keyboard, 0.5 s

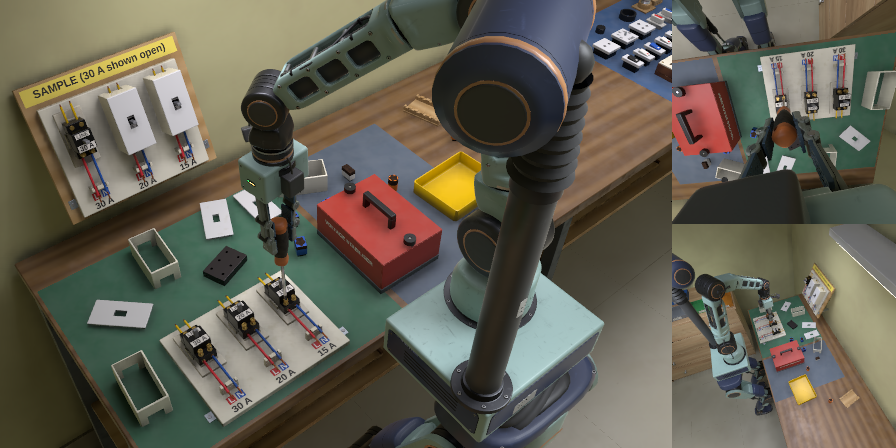R -90 898 856, 1 100 0, -69 1 -73, 32. Base. Camera 1920, 0 71 70, 100 -1 0

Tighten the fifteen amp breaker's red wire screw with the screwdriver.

> d4 f3 e45 x32
